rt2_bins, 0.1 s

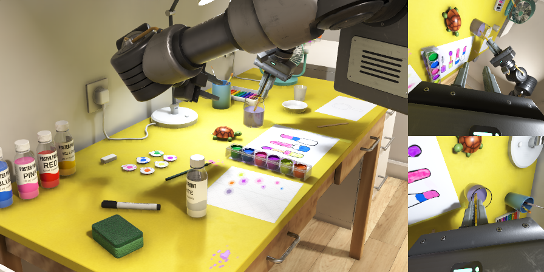R 687 -170 115, 32 14 -94, 85 39 35, 6. L 625 54 178, 5 -88 -47, 26 -44 86, 33. Camera -398 806 591, 75 -53 -40, -57 -82 1

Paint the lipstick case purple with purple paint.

0 133 123 127 128 128 128 254 128 128 128 128 128 128 179
